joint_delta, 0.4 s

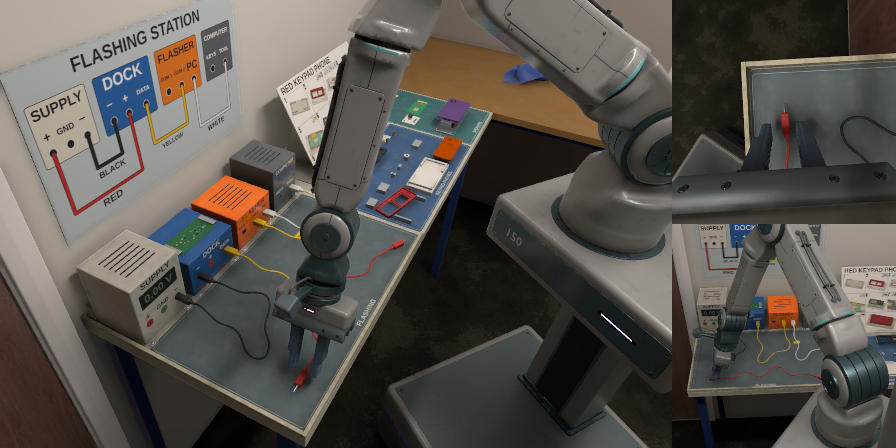R joints 31 52 19 115 20 5 -78, 541 -66 35, 25 21 -95, 63 -78 -1, 27. Torso joints 508. Base. Camera 720 322 666, -37 -67 -64, -89 45 5

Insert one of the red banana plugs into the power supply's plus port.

R506514504498497484498500 B500500500
